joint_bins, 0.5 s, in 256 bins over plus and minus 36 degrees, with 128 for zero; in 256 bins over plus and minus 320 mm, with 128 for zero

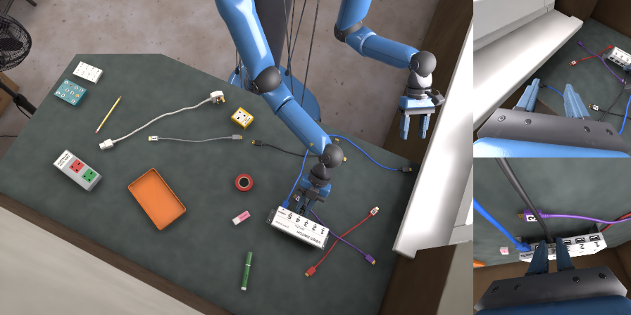R joints -24 30 63 -39 -75 68, 680 -90 854, 52 -42 -74, 63 78 0, 19. L joints 21 -2 125 23 -78 154, 541 300 976, 76 -12 -64, -16 -99 0, 49. Torso joints 674. Base. Camera 843 -351 2094, -30 7 -95, 23 97 0

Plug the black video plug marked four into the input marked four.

128 128 127 128 129 128 98 128 128 128 128 128 128 133 128 128 128 128
